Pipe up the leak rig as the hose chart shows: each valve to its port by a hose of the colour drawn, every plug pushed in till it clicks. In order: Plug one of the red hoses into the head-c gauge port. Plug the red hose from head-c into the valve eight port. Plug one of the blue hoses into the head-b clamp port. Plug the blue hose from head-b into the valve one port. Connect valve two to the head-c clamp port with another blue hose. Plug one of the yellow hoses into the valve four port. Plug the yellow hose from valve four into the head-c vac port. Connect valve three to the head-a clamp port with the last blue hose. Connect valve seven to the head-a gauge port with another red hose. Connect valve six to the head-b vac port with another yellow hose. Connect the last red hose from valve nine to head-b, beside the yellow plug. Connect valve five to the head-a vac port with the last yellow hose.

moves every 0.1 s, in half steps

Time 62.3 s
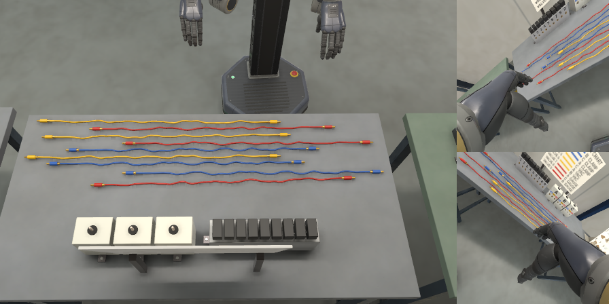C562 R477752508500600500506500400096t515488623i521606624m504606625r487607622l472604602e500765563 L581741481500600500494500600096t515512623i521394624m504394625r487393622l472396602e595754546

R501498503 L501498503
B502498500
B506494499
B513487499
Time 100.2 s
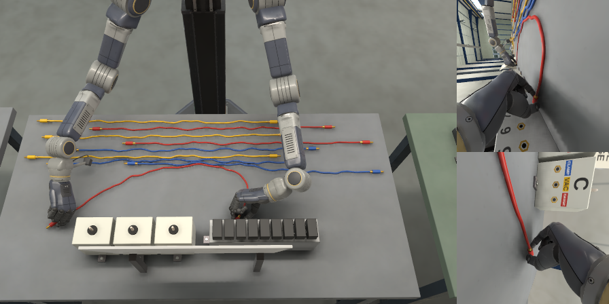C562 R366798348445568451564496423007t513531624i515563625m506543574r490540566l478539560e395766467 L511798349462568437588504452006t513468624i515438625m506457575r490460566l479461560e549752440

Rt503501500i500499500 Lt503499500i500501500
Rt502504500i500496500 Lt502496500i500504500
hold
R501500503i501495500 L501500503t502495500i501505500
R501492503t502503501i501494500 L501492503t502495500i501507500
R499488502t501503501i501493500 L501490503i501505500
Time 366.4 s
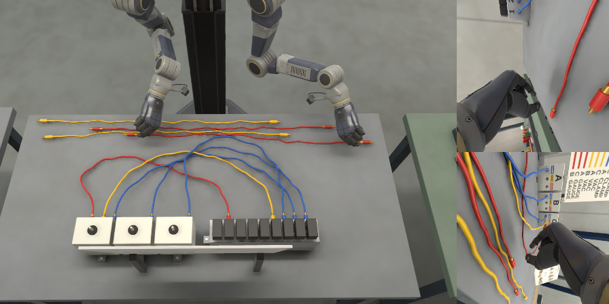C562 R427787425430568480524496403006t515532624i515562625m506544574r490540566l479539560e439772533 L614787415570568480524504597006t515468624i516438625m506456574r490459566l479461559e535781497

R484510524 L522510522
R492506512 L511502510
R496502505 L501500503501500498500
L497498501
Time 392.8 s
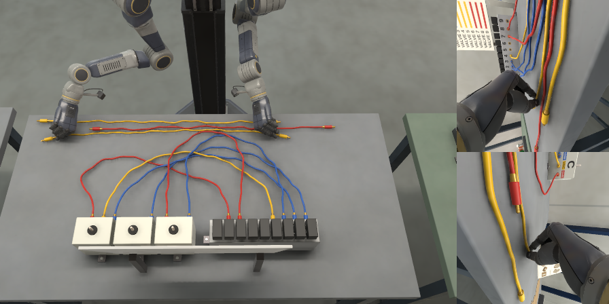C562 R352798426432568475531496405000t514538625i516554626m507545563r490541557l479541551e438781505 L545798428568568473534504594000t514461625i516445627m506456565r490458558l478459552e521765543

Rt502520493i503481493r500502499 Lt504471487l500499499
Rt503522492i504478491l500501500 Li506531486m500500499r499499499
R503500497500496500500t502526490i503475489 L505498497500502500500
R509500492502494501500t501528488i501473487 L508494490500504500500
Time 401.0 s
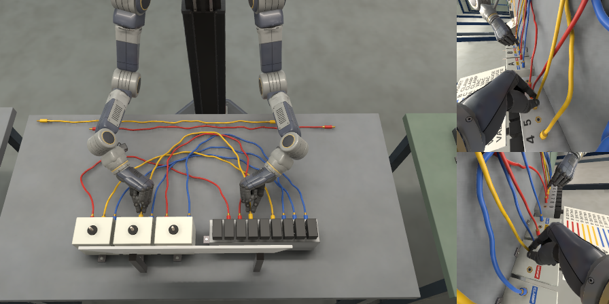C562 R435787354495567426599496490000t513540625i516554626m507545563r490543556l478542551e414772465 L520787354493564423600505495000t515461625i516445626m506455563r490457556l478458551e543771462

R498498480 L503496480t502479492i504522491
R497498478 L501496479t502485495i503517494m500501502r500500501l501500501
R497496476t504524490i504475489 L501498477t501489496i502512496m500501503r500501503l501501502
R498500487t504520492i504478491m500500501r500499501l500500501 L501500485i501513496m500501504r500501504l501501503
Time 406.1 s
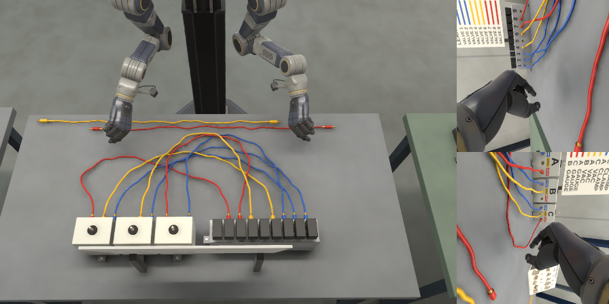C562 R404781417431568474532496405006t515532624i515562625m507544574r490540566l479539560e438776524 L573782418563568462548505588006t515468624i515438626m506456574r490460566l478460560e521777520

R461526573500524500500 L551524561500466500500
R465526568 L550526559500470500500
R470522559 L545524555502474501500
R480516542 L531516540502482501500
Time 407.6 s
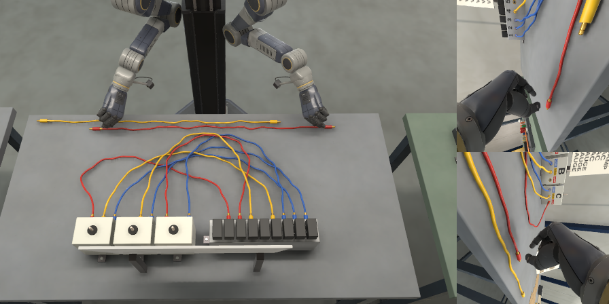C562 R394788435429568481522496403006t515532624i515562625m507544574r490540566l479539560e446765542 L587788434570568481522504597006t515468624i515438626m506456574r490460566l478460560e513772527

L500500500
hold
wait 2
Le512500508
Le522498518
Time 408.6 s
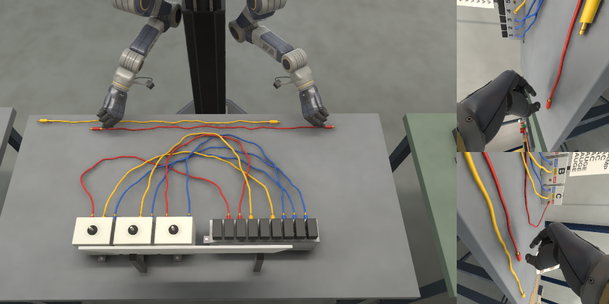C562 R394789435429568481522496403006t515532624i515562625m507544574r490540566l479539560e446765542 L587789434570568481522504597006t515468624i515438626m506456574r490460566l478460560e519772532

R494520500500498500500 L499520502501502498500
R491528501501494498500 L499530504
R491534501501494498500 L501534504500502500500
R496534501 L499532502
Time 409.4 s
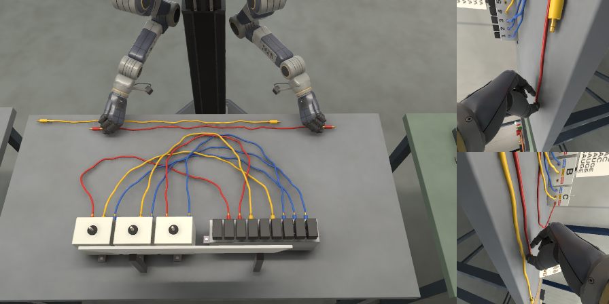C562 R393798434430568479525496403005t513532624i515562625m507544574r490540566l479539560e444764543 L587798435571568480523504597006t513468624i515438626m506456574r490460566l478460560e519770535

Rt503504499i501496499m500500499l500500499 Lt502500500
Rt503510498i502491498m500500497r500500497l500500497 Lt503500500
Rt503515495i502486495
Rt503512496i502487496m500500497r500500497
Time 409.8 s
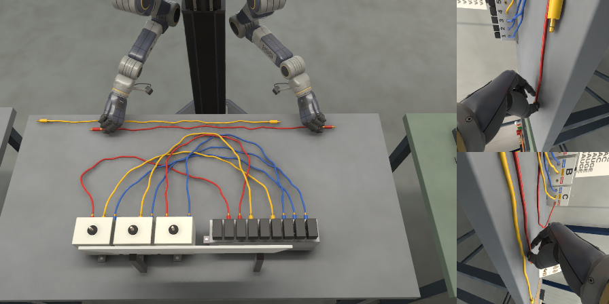C562 R393798434430568479525495403000t514540622i516558624m507544572r490540564l479539557e444764543 L587798435571568480523505597006t513468624i515438626m506456574r490460566l478460560e519770535

Rt502505499i501493498m500500497r500500497l501501498 Lt504500501i500501500
Rt501498501i500500501m500500497l501501498
Rt502503500i501495499m500500497r500500497l500501498 Lt503496501i501506500
Rt502512496i502486495m500500497r500501498l500500498 Lt502495500
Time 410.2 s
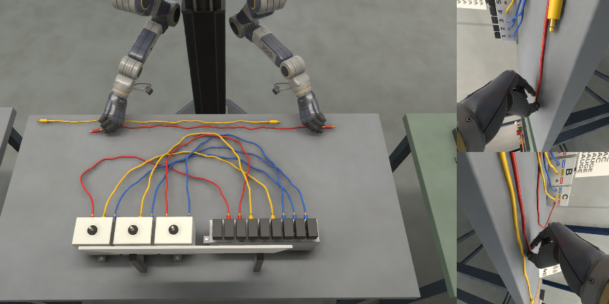C562 R393798434430568478525495403000t514539623i516558624m507544568r490540561l479540555e444764543 L587798435571568480524504597005t513467625i515438626m506456574r490460566l478460560e519770535

Rt503520492i504479491m500500497r500501498l500500498 Lt502494500i501508500
Rt503520491i504478490m500500497r499501498l500501498 Lt502493499i501509499
R499506504m500500497r499501498l500501498 L499506502t501494500i501509499
R499504504 L499504502i502510498
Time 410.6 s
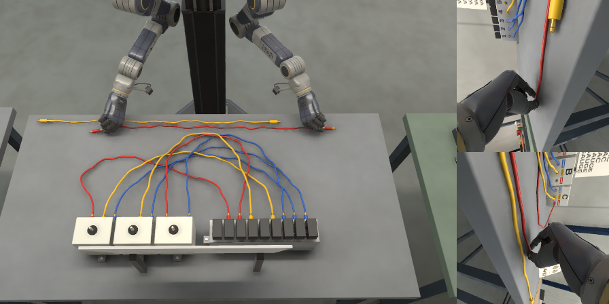C562 R393798434430568478525495403000t514540623i516557624m507544565r490541558l479541553e444764543 L587798435571568480524505597000t514462625i516442627m506456574r490460566l478460560e519770535

R501502503t503520491m500501498r500501498l500501499 L501500503t502495498i502510497
R501502503 L501500503t502490497i502514496m500500498r500500499l501500499
Rr500501499 Lm500500497r500499498l501500498
R499502502r500501499 Lm500500497r500500497
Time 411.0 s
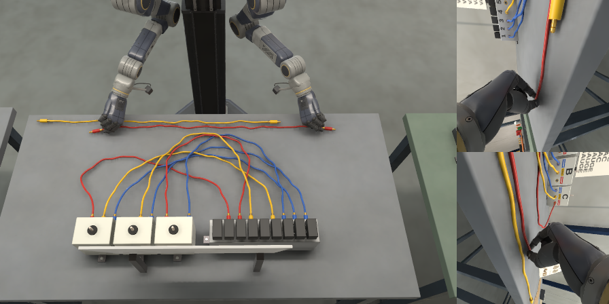C562 R393798434430568479525496403000t515540623i517557625m507545563r490542556l478542551e444764543 L587798435570568480524504597000t514462625i516444627m506456573r490460565l479460559e519770535

Lm500500497r500500497l500500498
Lr500500497l500500498
L500500500m500500497l500500498
R499500502 L500498500r500499498l500499498
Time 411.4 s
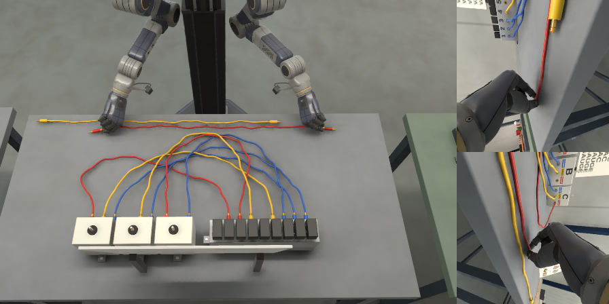C562 R393798434430568479525496403000t515540623i518557625m507545563r490543556l478542551e444764543 L587798435570568480523504597000t514462625i516444627m506456569r490460562l479460556e519770535

R499498502 L500494500
R499494502 L500492500m500500499
R499492502t502519492i502479491 L500490500
R499492502t501512496i500486495l500500499
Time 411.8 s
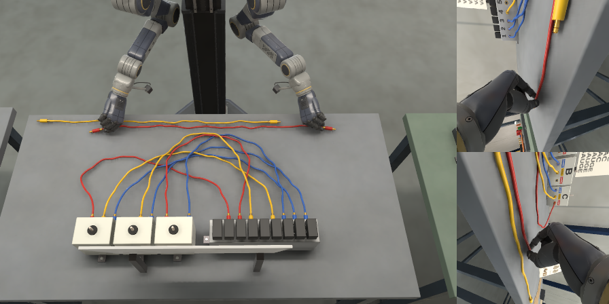C562 R393797434430569479525496403000t516540623i518557625m507545563r490543556l478542551e444764543 L587797435570568480523504597000t514462625i516444627m506456568r490459560l478459555e519770535

Rt501507498i500491497
R500498500t501508498i500490497
Lr500499499
hold
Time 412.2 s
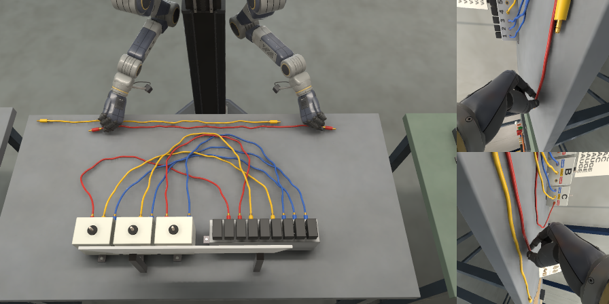C562 R393796434430569479525496403000t515539624i516557625m507545563r490543556l478542550e444764543 L587796435570568480523504597000t514462625i516444627m506456568r490459560l478459555e519770535

Rt501510497 L499498502
Rt502510497i502489496
R498500499500498500500 L498498499500502500500
R494496492499496502500 L495496496500504500500
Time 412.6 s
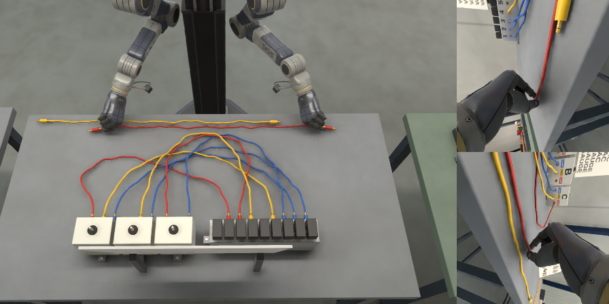C562 R393796434430569479525496403000t515539624i517557625m507545563r490543556l478542550e444765543 L587796435570568480524504597000t514462625i516444627m506456568r490458560l478459555e519770535

R491494478499494502500i501489496 L487494489501510498500
R482492458499488502500 L474494477499516497500
R476492439501484503500 L461494466499520497500
R472492421499484502500 L451494458499522497500
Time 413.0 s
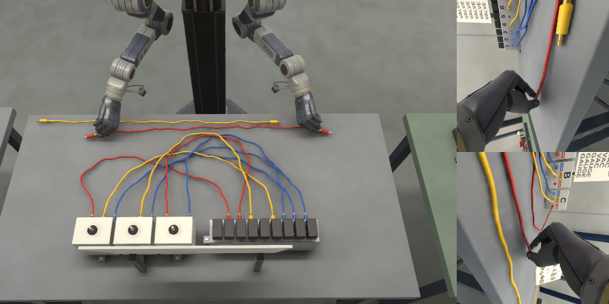C562 R390795428431567474532496405000t514539624i516557625m507545563r490543556l478542550e436771536 L583795431569567474532504595000t514462625i516444627m506456568r490458560l478459555e522771535

R473494409499486502500 L442494451499522497500
R477492406499488502500t502511496i502488496 L440494446501520498500
R481492405497488501500t502514495i502486494 L439494444500518500500
R485490406497486501500t503516494i503483493 L435494442498518499500
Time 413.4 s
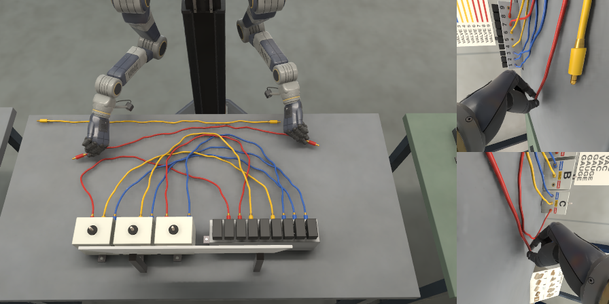C562 R384793405433566466542496409000t514539624i516557625m507545563r490543556l478542550e431780513 L568793418565566462548503588000t514462625i516444627m506456568r490458560l478459555e526774531

R492488409497484501500t503519493i504481492 L431494441498522499500
R497486413497478501500t503521491i504478490 L429492441498526499500
R503484421497474503500t502523489i502476488 L432490439498532499500
R510482432497470503500 L435486441498536499500
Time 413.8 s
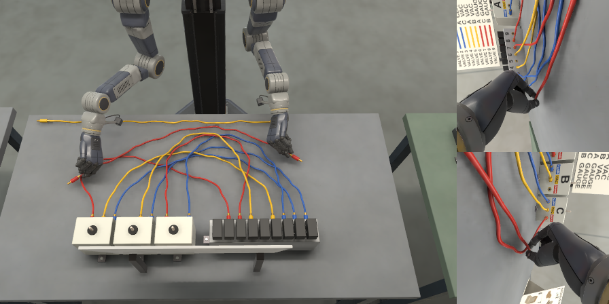C562 R383791387438565457554496416000t517540624i520557625m507545563r490543556l478542550e430781492 L555792406558565452561504579000t514462625i516444627m506456568r490458560l478459555e531778521

R519482443497466501500t502522490i502477489 L441482442498536499500
R524484453497464501500 L442480445496536499500
R528484461497464501500t503523490i504476489 L444482446496536499500m500500501r500501501
R532486466497464501500 L444486446498536499500l501501501
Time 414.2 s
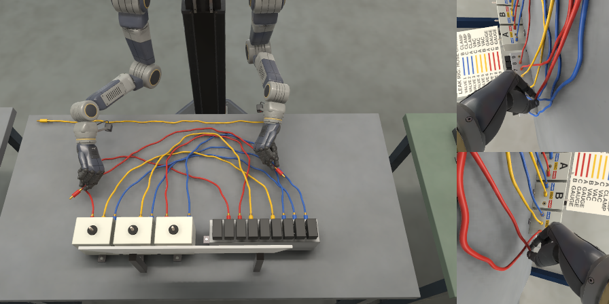C562 R387788374449564442573496432000t514540624i516557625m507545563r490543556l478542550e427779480 L541789392544564437580504559000t514462625i516444627m506456568r490458560l478459555e533781508

R539486473497464501500t503522491i504477490 L446488446498536499500
R541488478497464501500t502514495i502484494 L445486450498536499500m500500501r500500501
R546490484497464501500t501510497i501489496 L444486452498536499500
R549492487500464500500 L443488456497536501500
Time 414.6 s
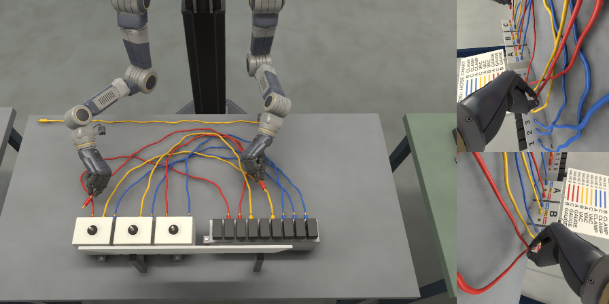C562 R397785367466562429589496454000t515539624i517557625m507545563r490543556l478542550e425778474 L528786380526562426593503536000t514462625i516444627m506456569r490459561l479460556e533781493

R552494490500464500500 L444490460497534501500
R557494494498464499500i501488496 L441494463500534500500
R560496497500464500500 L436496464500534500500
R563498496500464500500 L434496465499532502500m500500499
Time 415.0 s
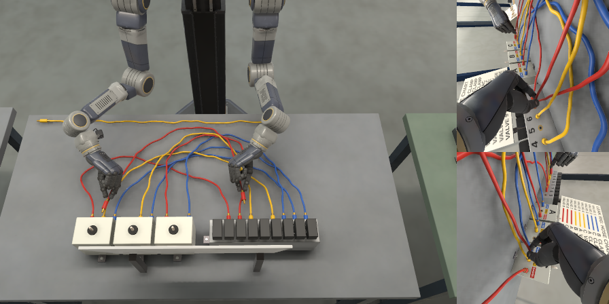C562 R411784364489562422598496483000t514539624i516557626m507545563r490543556l478542550e423776469 L512784369503562422600504507000t514461625i516444627m506456569r490459561l479460556e533779479

R561500493500464500500t502511496 L435500468500530500500r500500499l500500499
R556506489501470498500 L442504470500526500500
R545510485503478499500 L454508472500520500500m500500499l500499499
R528514486504486499500 L472512476502512501500
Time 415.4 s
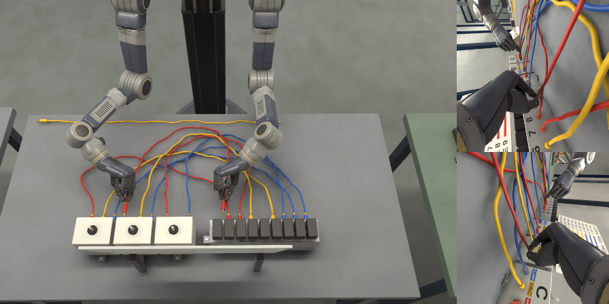C562 R422785362506562422600496504000t514539624i516556626m507545563r490543556l478542550e422773464 L500785363489562422599504489000t514461625i516444627m506456568r490459561l479460555e533775468

R515516488 L487514483504506501500
R507512492502498501500 L495510490
R502506494 L499506496
hold
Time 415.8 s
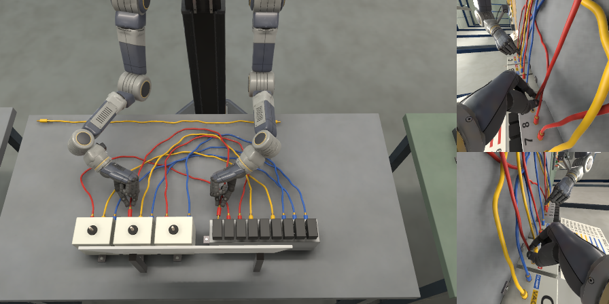C562 R425788359509564424600496508000t514539624i516556626m507545563r490543556l478542550e422772461 L497788359486564424599504485000t514461625i516444627m506456568r490459560l479459555e533774465

R499498502
hold
Lr500499499
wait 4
R501496503
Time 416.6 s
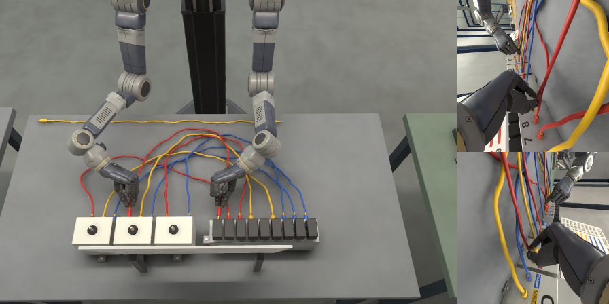C562 R425788359509564424600496508000t514539624i516556626m507545563r490543556l478542550e422772461 L497788359486563424599504485000t514461625i516444627m506456568r490458560l479459554e533774465

hold
hold
R504494499500506500500 L497496495503494499500
R505492497502510501500 L495494490503488499500
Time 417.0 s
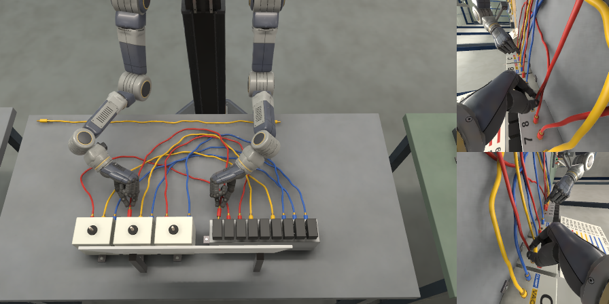C562 R426788359507564424600496505000t514539624i516556626m507545563r490543556l478542550e422772461 L497788358489564424599504488000t514461625i516444627m506456568r490458560l479459554e532774464

R504492495502508501500 L496494488500490500500
R504494493500506500500 L497496489500494500500
R503498492500504500500 L499498489
R503500492 L499498491500498500500
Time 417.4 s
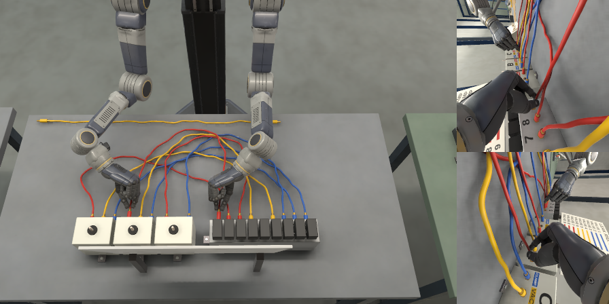C562 R426787357504565424600496501000t514539624i516556626m507545563r490543556l478542550e423772461 L496788355492565424600504492000t514461625i516444627m506456568r490458560l479459554e532773463

R504498493502506501500 L496498492502492501500
R506496494503512499500 L494496494502488501500
R508496496503514499500 L494496494502486501500
R508496496502512501500 L496496494500488500500
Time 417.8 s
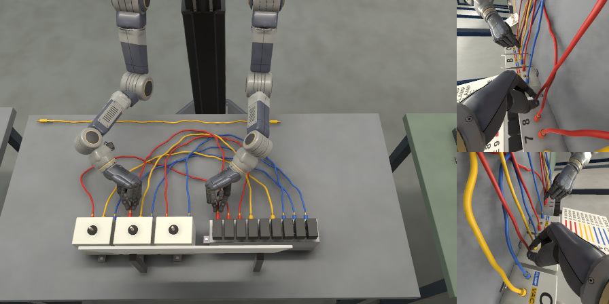C562 R427787356499566425600495494000t514539624i516556626m507545563r490543556l478542550e424772461 L495787354497566425600504500000t514461625i516444627m506456568r490458560l479459554e531773463

R506498494 L498498493500494500500r499500501
R502500494 Lm500500501
Rt502514495i503486494 L503498492r500501501l500501501
R499498497t502517494i503483493
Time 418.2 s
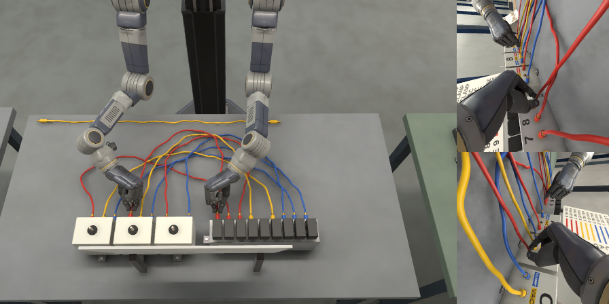C562 R427787355497567426600496492000t515539624i517556625m507545563r490543556l478542550e425772461 L494787353499567425600504502000t514461625i516444627m506456568r490459561l478460555e530772462

Rt502519493i503481492 Lm500500501r500500501
Rt503521491i504478490 Lr500500501
Rt504524490i505476489 Ll501500501
Rt504525489i505475488
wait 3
R499498496
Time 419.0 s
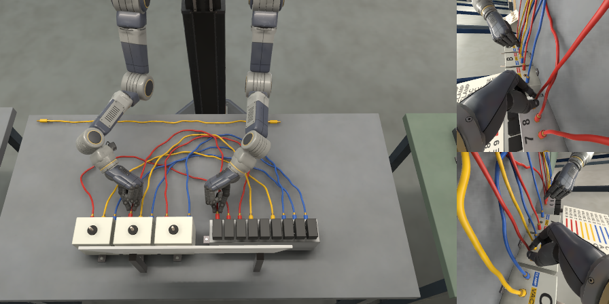C562 R427787355497567426600496492000t514540624i516556625m507545563r490543556l478542550e425772461 L495787353499566425600504502000t514461625i516444627m506456569r490459562l479460556e530772462

R499498491 L503498491m500500501
R499496485 L503498484
R500498481 L503496478
R501498479 L504496476498498499500t501489496i503514495
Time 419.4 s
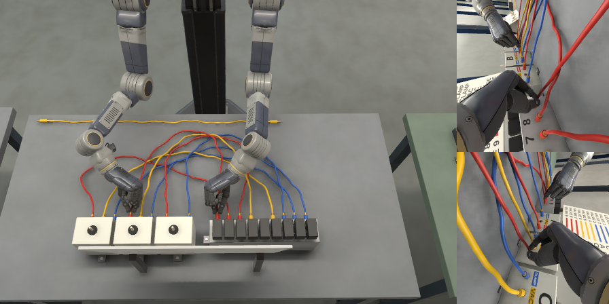C562 R427787353497567426600496492000t515540624i516556625m507545563r490543556l478542550e424771460 L494787352499567425600504502000t518462625i516446626m506456570r490459562l479460556e530771461

R499498478 L504498476t499488496i503515495m500500499l500500499
L504504482t498491497i502510497
R499498491t502520492i503480491l501500501 L504506493
R501502503t502518493i503481492m500500501r500500501l501499501 L506508502
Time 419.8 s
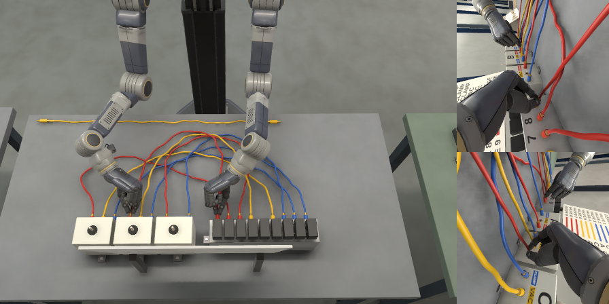C562 R427786352497567426600496492000t516540624i518556626m507545563r490543556l478542551e424770459 L494786351499566425600504503000t518461625i518450625m506456569r490459562l479460556e530771460

R501500503t501520492i501480491
Rt500521491i499479490
Rt501522491i500478490
Rt499521491i497479490 L504506499
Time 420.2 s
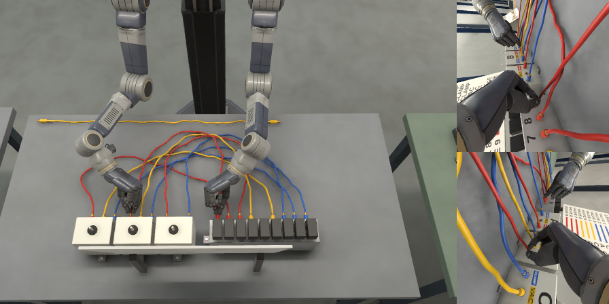C562 R427786353497567425600496492000t517540624i520556626m507545564r490543557l479541551e424771459 L494786351499566425600504503000t517460625i518450625m506456569r490459562l479460555e530771460

R502500501t501519493i500481492
Rt502522490i502477489m500500499r500500499 Lt499491497i501509497m500500501l500500501
Rt502525489i501475488l500501500 L503502499t499496498i500504498m500500502r500500501
Rt500518493i499481492l500501499 L501502496503502499500t498504499i498492501m500500504r500500502l500500502
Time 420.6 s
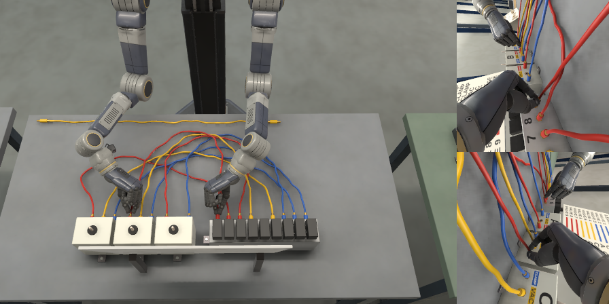C562 R427787353497567426600496492000t515540624i517556626m507545563r490543556l478542551e424771460 L494786351499566425600504503000t516461624i517450625m506456571r490459562l478460556e530771461

Rt503520492i503479491 L503504492504504499500t498509500i497485502m500500504l501501503
Rt502522490i502477489 L504506487506504500500t498510500i498485500r500500502
Rt500516494i498484493 L506508483506502500500t499509500i498483499r500500502l500500502
Rt500513496i499487495 L504506487506502500500t500505500
